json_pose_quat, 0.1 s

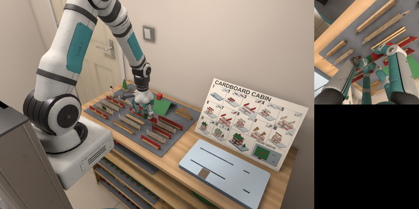R 501 24 911, 0 0 -100, 100 -7 0, 2, tips 0 -5 146, 41 -13 147, 6 9 146, -6 9 146, -41 -13 147. Base. Camera -161 -499 1577, 67 45 -59, 55 -84 -1
{"arm": {"position": [0.501, 0.024, 0.911], "rotation": [0.002, 0.733, 0.680, 0.000], "gripper": 0.002, "thumb": [0.000, -0.005, 0.146], "index": [0.041, -0.013, 0.147], "middle": [0.006, 0.009, 0.146], "ring": [-0.006, 0.009, 0.146], "little": [-0.041, -0.013, 0.147]}, "base": [0.000, 0.000, 0.000]}

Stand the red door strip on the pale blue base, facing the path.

{"arm": {"position": [0.491, -0.029, 0.925], "rotation": [0.004, 0.733, 0.680, -0.004], "gripper": 0.000, "thumb": [0.000, 0.006, 0.139], "index": [0.040, -0.013, 0.147], "middle": [0.001, 0.002, 0.141], "ring": [-0.001, 0.002, 0.141], "little": [-0.040, -0.013, 0.147]}}
